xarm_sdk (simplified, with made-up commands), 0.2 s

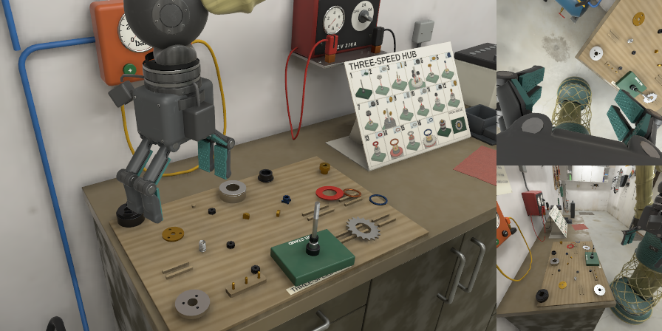R 626 111 321, -1 0 -100, 1 -100 0, 112. Camera 251 449 654, 53 -68 -51, -78 -62 1
arm.set_servo_cartesian([626.2, 110.5, 320.9, 179.8, 0.4, 0.4])
arm.set_gripper_position(849)

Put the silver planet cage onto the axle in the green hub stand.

arm.set_servo_cartesian([628.9, 107.3, 311.2, 179.5, 1.3, 1.4])
